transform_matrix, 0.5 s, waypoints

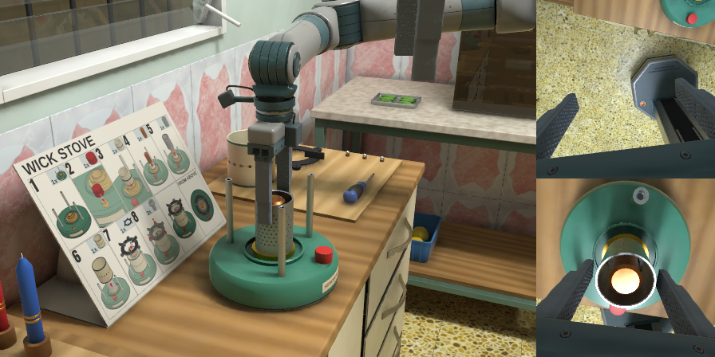R 610 7 996, 0 0 -100, -31 -95 0, 83. L 435 274 1318, 0 0 -100, 0 -100 0, 128. Base. Camera 563 993 1455, 6 -92 -38, -100 -6 0
right matrix: 0.951 -0.310 -0.003 0.610 -0.310 -0.951 -0.002 0.007 -0.002 0.003 -1.000 0.996; gripper: 0.083
left matrix: 1.000 0.001 -0.002 0.435 0.001 -1.000 0.000 0.274 -0.002 0.000 -1.000 1.318; gripper: 0.128
base: 0.000 0.000 0.000

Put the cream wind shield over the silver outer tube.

right matrix: 0.951 -0.310 -0.003 0.610 -0.310 -0.951 -0.002 0.007 -0.002 0.003 -1.000 1.033
left matrix: 1.000 0.000 -0.002 0.435 0.000 -1.000 0.001 0.274 -0.002 -0.001 -1.000 1.318
